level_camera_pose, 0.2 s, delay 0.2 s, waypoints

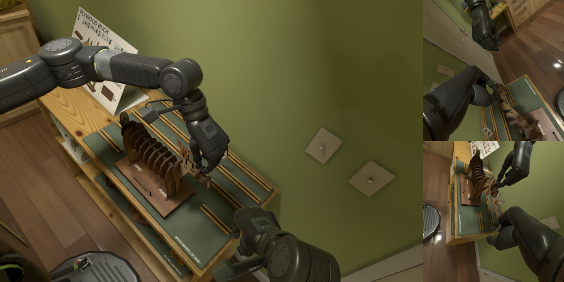R 137 547 187, 0 100 0, -19 0 98, 5, tips 15 32 125, 16 61 125, 6 44 74, -10 41 66, -21 39 60. L 52 527 356, -1 100 -1, -76 0 65, 0, tips 15 -38 124, 16 -58 126, 6 -44 64, -10 -42 57, -22 -41 52. Base. Camera 1703, 11 76 64, 99 -14 0
R534637297500600500481500598005t500500500i500500500m500500500r500500500l500500500 L513632339499600499424500565000t500500500i500500500m500500500r500500500l500500500 B500500500

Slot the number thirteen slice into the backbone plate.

R534637297500600500480500598005t500500499i499499500m500500499l499500499 L513632339499600499424500565007t500507500i499496500
